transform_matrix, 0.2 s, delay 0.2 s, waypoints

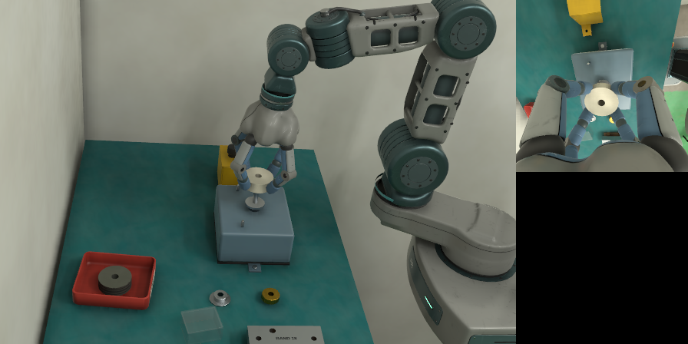R 482 -105 151, 7 -2 -100, -63 77 -6, 50, tips 0 -35 156, 34 0 157, 0 34 157, -35 0 157. Base. Camera 681 956 870, -15 -82 -55, -99 11 11
matrix: -0.771 -0.632 0.071 0.482 -0.635 0.772 -0.017 -0.105 -0.044 -0.058 -0.997 0.151; gripper: 0.050; thumb: 0.000 -0.035 0.156; index: 0.034 0.000 0.157; middle: 0.000 0.034 0.157; ring: -0.035 0.000 0.157
base: 0.000 0.000 0.000

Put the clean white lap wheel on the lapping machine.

matrix: -0.772 -0.632 0.073 0.483 -0.634 0.773 -0.017 -0.105 -0.045 -0.059 -0.997 0.116; gripper: 0.036; thumb: 0.000 -0.017 0.149; index: 0.003 0.000 0.143; middle: 0.000 0.003 0.143; ring: -0.004 0.000 0.143
base: 0.001 0.000 0.000
